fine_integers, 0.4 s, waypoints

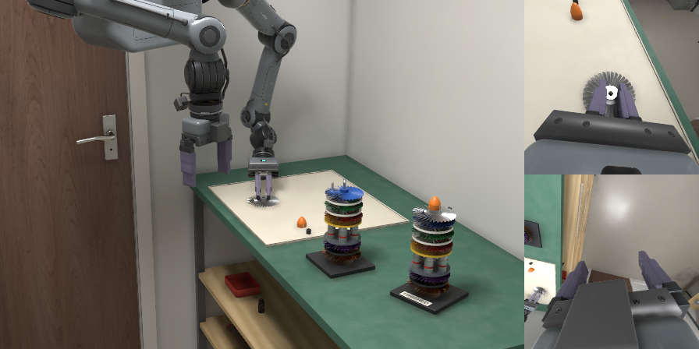R 464 -266 356, 0 0 -100, 0 -100 0, 94. L 89 382 30, 49 -59 -64, -77 -63 0, 21. Base. Camera 1518 -1387 893, -59 73 -33, 78 63 0
46351,-26601,35582,31413,-8,-4,9400,8949,38152,2994,23101,-10958,10832,2098,0,0,0

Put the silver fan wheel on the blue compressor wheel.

46371,-26582,35581,31412,-3,1,9400,9153,38058,3696,23111,-10971,10822,39,12,-11,3
